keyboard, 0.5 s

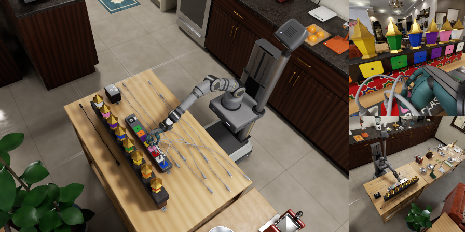R -58 1370 808, -11 64 -76, -99 -1 14, 4, tips 14 26 90, 16 48 92, 6 38 53. Base. Camera 1444, 4 80 60, 100 -5 0

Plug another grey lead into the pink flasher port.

> f11 i1 l1 x4
